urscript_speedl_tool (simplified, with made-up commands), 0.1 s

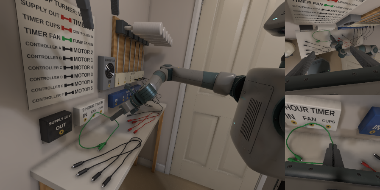R -130 323 664, -66 71 26, 37 0 93, 3. L -123 -111 414, 0 85 52, 29 -50 81, 128. Base. Camera 403, 3 25 97, 99 -10 0

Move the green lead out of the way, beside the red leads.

right: speedl(in_tool([-0.070, 0.141, 0.083, -0.36, -0.07, 0.28]), a=5)
right: rq_move(255)
left: speedl(in_tool([0.000, 0.000, 0.000, 0.00, 0.00, 0.00]), a=5)
left: rq_move(0)
set_base([0.000, 0.000, 0.00])
